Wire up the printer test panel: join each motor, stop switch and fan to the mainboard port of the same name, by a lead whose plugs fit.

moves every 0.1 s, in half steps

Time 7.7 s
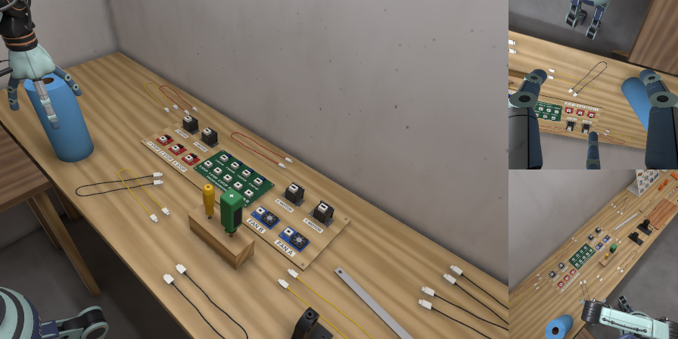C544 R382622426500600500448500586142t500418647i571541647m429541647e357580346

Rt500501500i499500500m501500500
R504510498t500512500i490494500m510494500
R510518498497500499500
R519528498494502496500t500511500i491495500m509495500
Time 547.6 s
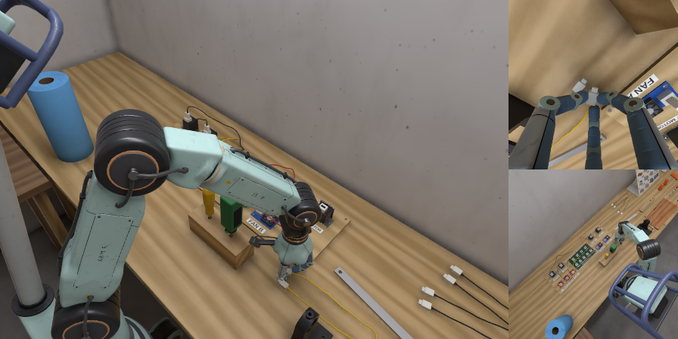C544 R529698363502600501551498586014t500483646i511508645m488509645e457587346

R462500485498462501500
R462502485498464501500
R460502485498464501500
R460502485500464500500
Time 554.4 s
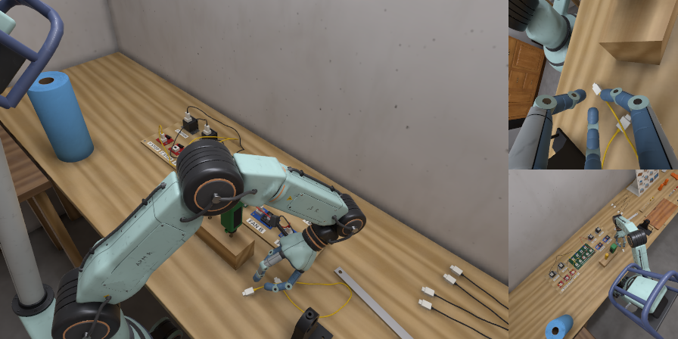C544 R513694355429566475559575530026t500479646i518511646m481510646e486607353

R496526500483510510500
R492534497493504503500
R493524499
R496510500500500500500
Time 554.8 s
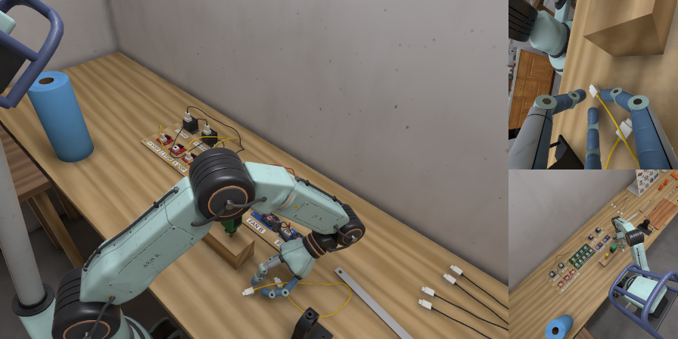C544 R512700354425560473557580520026t500479646i518511646m481510646e490612354

hold
hold
hold
R499502498
R495504498
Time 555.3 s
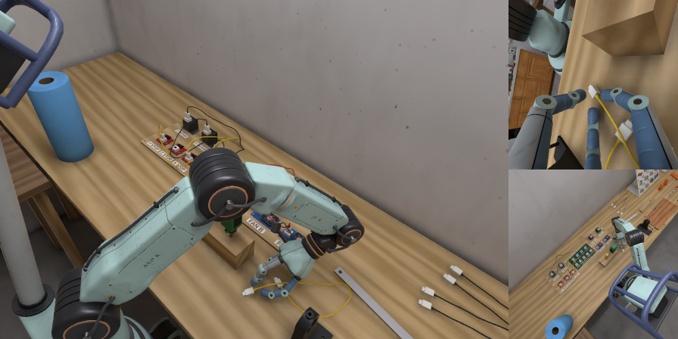C544 R512701354425560473557580520026t500479646i518511646m481510646e490612354

R491504495
R489504496
R489504496
R489504496
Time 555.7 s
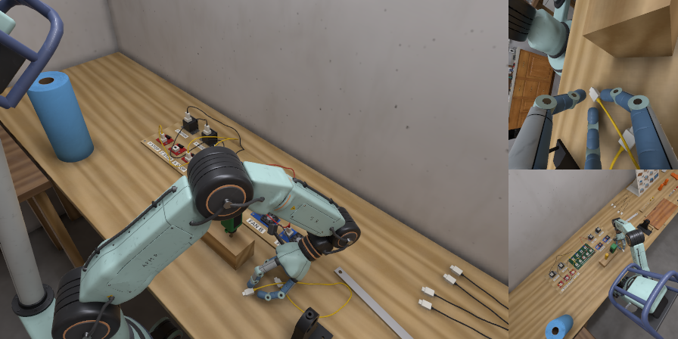C544 R509701353425560473557580521026t500479646i518511646m481510646e489611354

R489504496
R492504497
R492504497
R489504496
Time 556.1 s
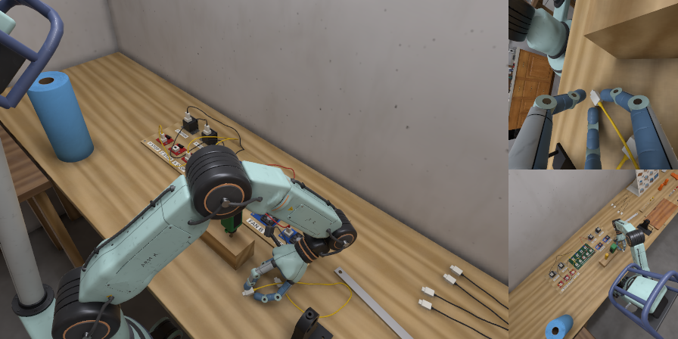C544 R507702352425560473556580520026t500479646i518511646m481510646e488610354

R489504496
R491504495500502500500
R494506496
R497506499
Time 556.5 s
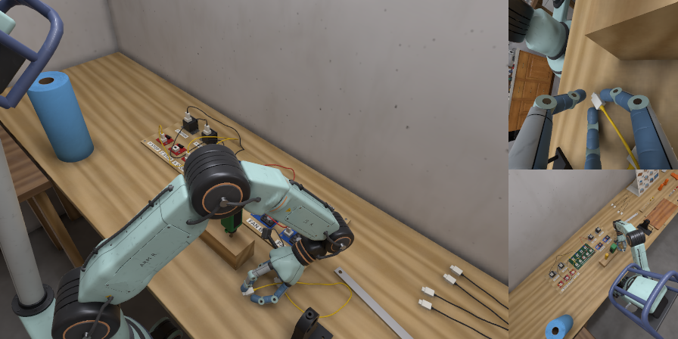C544 R506703352425560474557580520025t500479646i518510646m482509646e488610354

R500500500
R500498500m500502501
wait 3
Rm500501500
Rt500505500i496498500m505498500
R500502500
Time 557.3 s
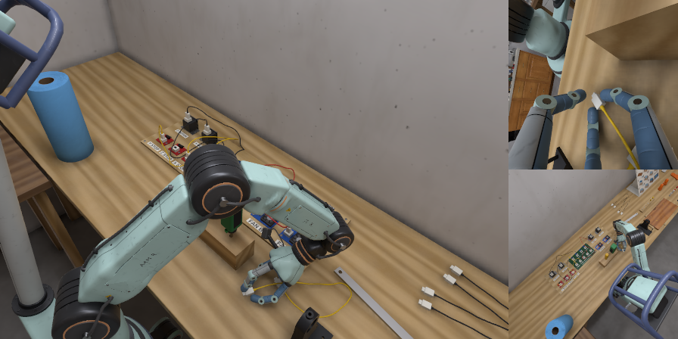C544 R506703352425560474557580520025t500480646i518510646m482510647e488609354

R500504500i496498500
R500504500t500505500i496498500m505497500
R500504500t500505500i500501500m501500500
R500506500i500501500
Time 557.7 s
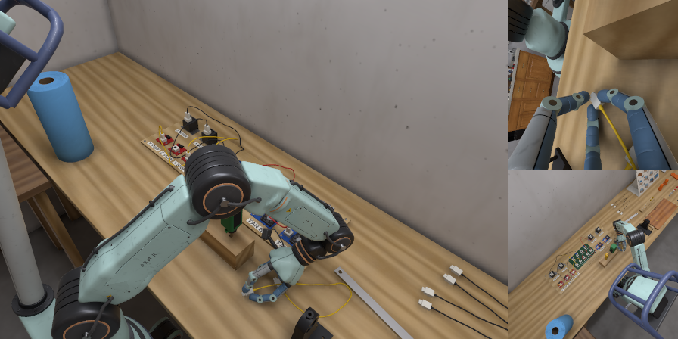C544 R506704352424560474557580520014t500486647i515507647m486507647e488610354

R500506500t500505500
R498506501t500505500m500502500
R498508501
Rt500505500
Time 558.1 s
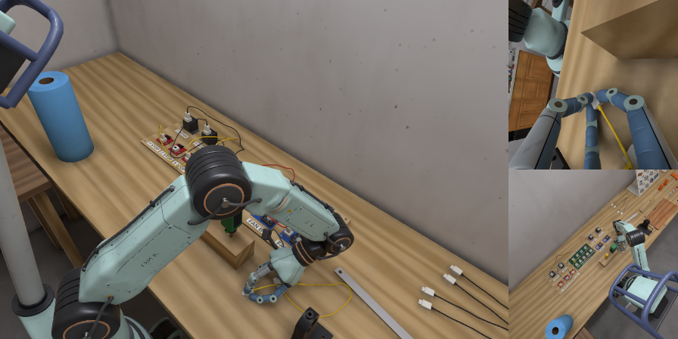C544 R506704352424560474557580520009t500492647i515505645m486504646e488610354

R497510499t500502498i496501499m505501498
R497510499t500508495i488497495m513497494
R497510499t500514491i481494490m520493489
Rt500516490i480494489m521493488
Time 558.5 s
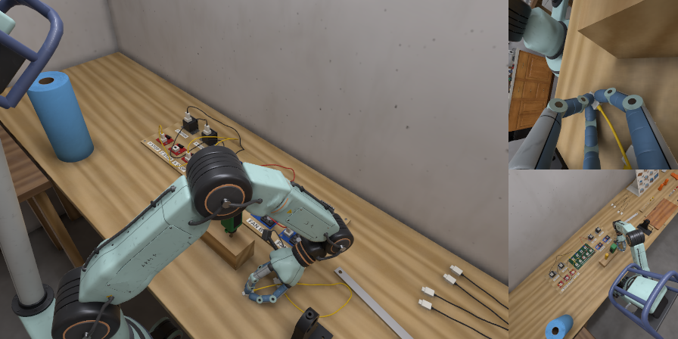C544 R506705352424560474557580520006t500493646i513503644m487502645e489611354

Rt500515491m520494489
hold
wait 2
R497502499
R497496499
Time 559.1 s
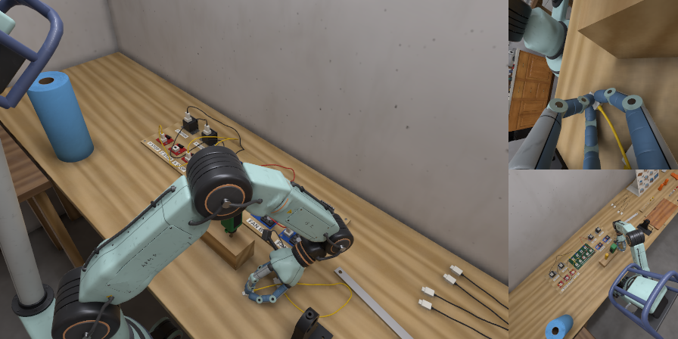C544 R506705352424560474556580520005t500494645i513503644m488503645e489611354

R500488500
R500482500
R500486500t500510493i480493488m521492487
hold
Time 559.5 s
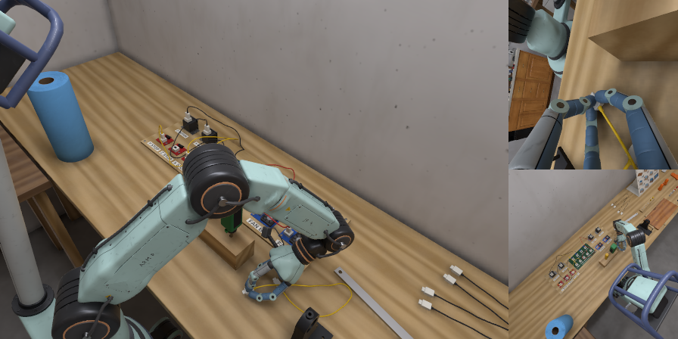C544 R506702352425560474557580520004t500497644i513504645m488504645e487609353

hold
hold
Rt500509495i479493488
hold
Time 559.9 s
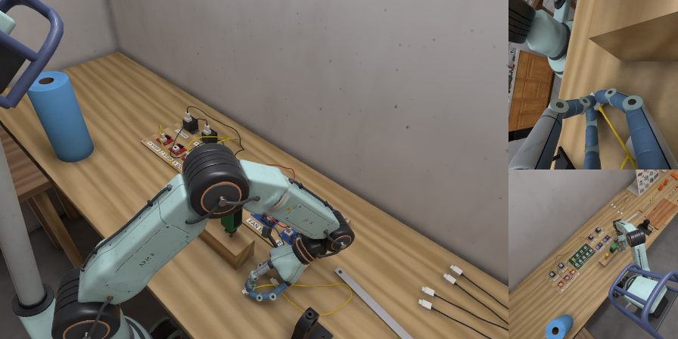C544 R506702352424560474557580520004t500497643i513504645m488504645e487609353

hold
hold
hold
hold
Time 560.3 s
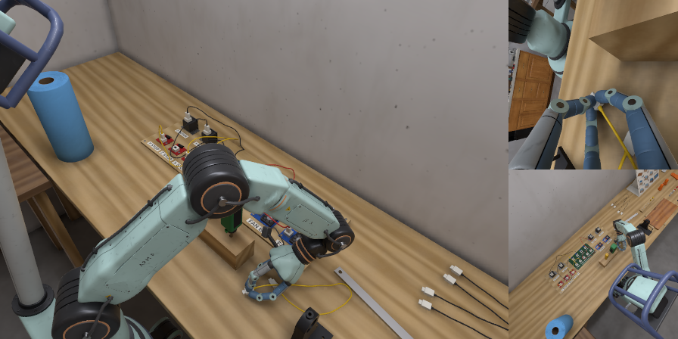C544 R506702352424560474557580520004t500497644i513504645m488504645e487609353

Ri478493487m522493487
R500498500
R500482500500498496500
R503464501499498489500
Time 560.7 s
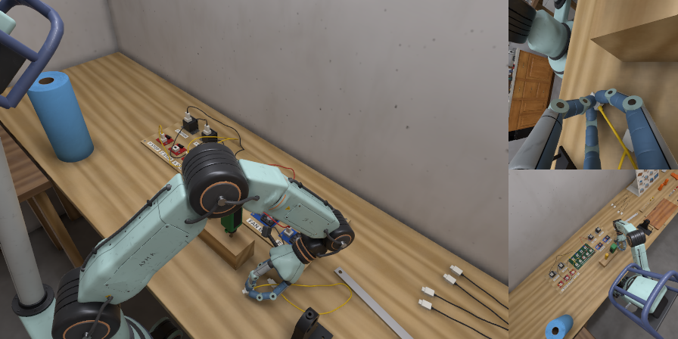C544 R506701352425561473557579520004t500497644i513504645m488504645e486608353

R511452504501498478500t500508496
R523450507500498467500
R534452515498496463500
R538460524498494463500
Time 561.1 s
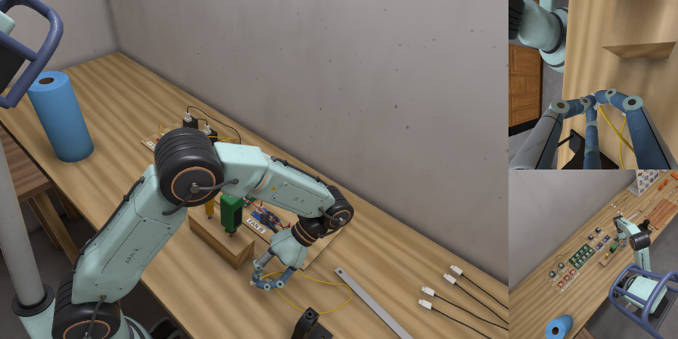C544 R511691354441576472573565522004t500497644i513504645m488504645e476599352

R542464533500494462500
R543464540502492462500i477494486m523493486
R542464547504492461500
R541466551505492463500
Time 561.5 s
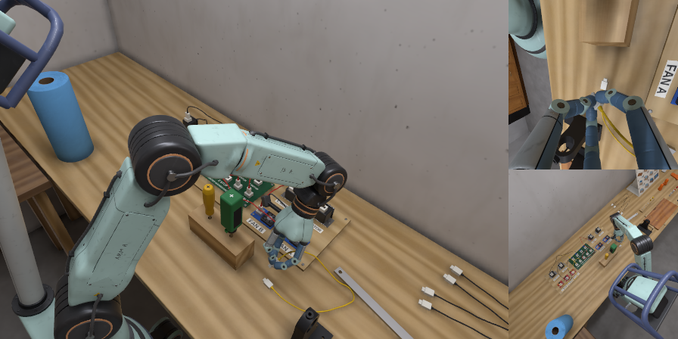C544 R521683362466589470587542527003t500497644i513505645m488504645e467593352

R542466553507492464500
R543464555507494464500
R533462566509492463500
R518466577510488464500t500507496
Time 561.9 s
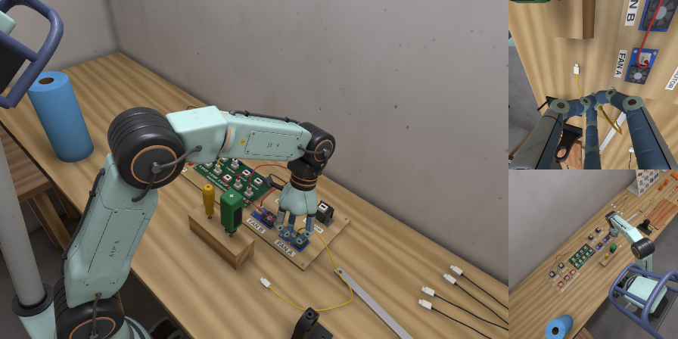C544 R530676375493596474593515533003t500497644i513505645m488504645e460590353

R489472586512484468500
R460480589514480474500
R440488590515478475500
R433492588517478479500
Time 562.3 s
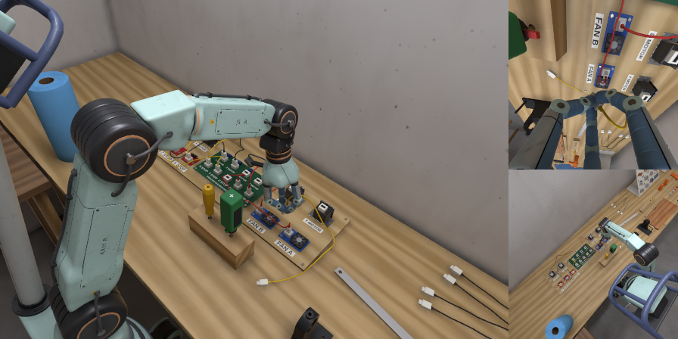C544 R524671394517597484588492546004t500497644i513505645m488504645e449586351

R430492587518478481500
R432492587520478482500t500506497m524494486
R434496586522478485500
R434502586522478490500
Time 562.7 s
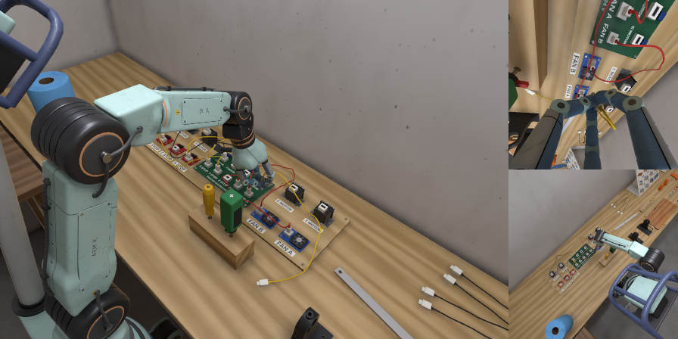C544 R509670414532595502577473558004t500497644i513505645m488504645e440582346

R434512586521478493500
R437522587519480493500
R439532583518482496500
R439540583517482499500
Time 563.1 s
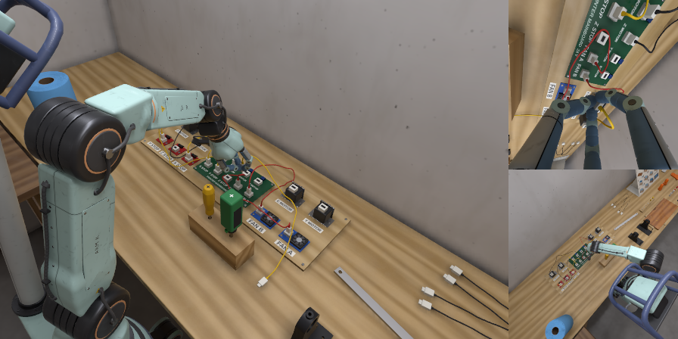C544 R495674433535591520566461564004t500497644i513505645m488504645e440583347

R448556573513484500500
R458574561511488504500
R474574539506494504500
R492558515
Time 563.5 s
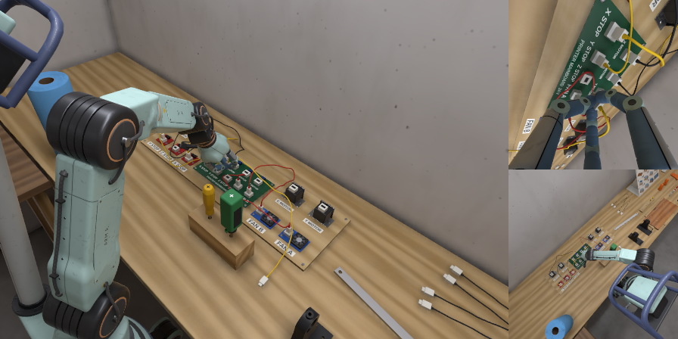C544 R486687446532590529561457566004t500497644i513505645m488504645e442586357

R498536501t500505497i476494485m524494485
R501516497
R502504499
Rt500504498
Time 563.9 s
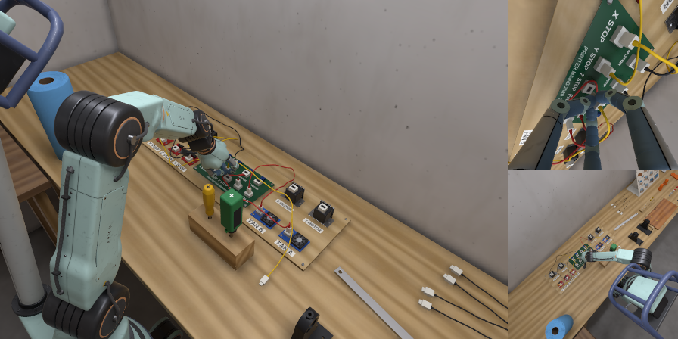C544 R486692446532590530561456566004t500497644i513505645m488504645e443587359

hold
hold
R500506500m525494485
R500512500
R502514499
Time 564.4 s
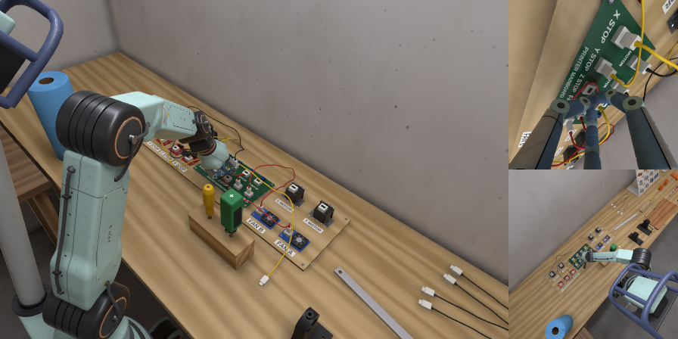C544 R486693446532590530561456566004t500497644i513505645m488504645e443587360

R502512499
R499510498
R500506500
R500504500
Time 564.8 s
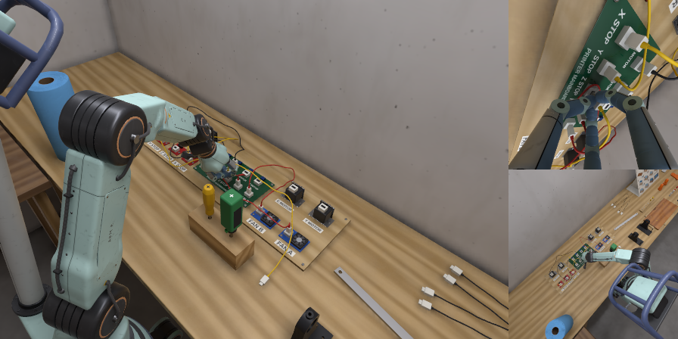C544 R486695446532590530561456566004t500497644i513505645m488504645e444587360

R500506500
R500506500
R500508500
Ri476494484
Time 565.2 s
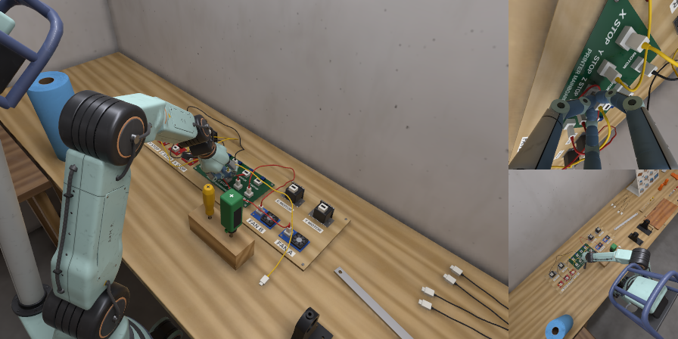C544 R486696446532590530561456566004t500497644i513505645m488504645e444588361

hold
Rm525494484
hold
Ri475494485
R501506502m526494484
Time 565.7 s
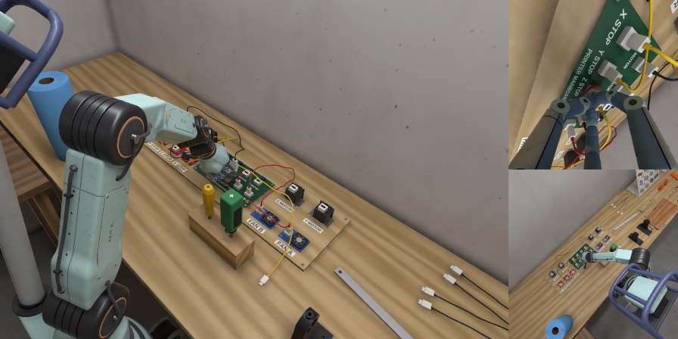C544 R486696446532590530561456566004t500497644i513505644m488505645e444588361

R501508502i475493484
hold
R501510502
R501512502
